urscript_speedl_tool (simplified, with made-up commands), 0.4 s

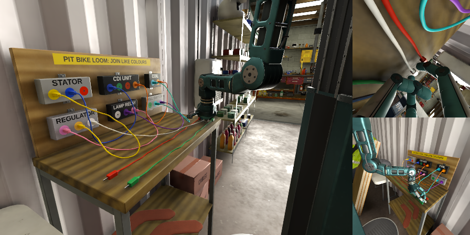R 154 260 892, 12 67 74, 10 -74 66, 32, tips 0 30 106, 19 11 153, -19 11 152. Base. Camera 267, 0 27 96, 100 2 0

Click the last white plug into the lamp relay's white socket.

speedl(in_tool([-0.007, 0.005, 0.006, 0.00, 0.00, 0.00]), a=5)
rq_move(204)
set_thumb([0.000, 0.000, 0.000])
set_index([-0.010, -0.006, 0.000])
set_middle([0.012, -0.007, 0.002])
set_base([0.000, 0.000, 0.000])
